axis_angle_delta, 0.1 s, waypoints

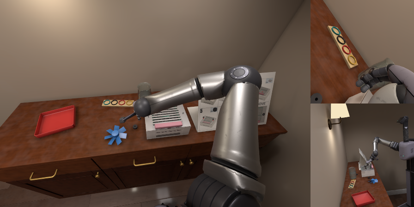R 510 -200 984, 9 -2 -100, 95 -28 9, 40, tips 13 12 104, 20 65 105, 6 65 105, -9 34 55. Base. Head -33 46. Camera 119 -46 1486, 58 -38 -72, -55 -83 0

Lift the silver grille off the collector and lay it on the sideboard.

position: -4.9 -4.4 1.4; rotation: 0.01 -0.67 -0.74 10.8; gripper: 4.0; thumb: 0.0 0.0 0.0; index: 0.0 0.1 0.0; middle: 0.0 0.0 0.0; ring: 0.0 0.0 0.0
base: 0.0 0.0 0.0
head: 0.6 -0.2
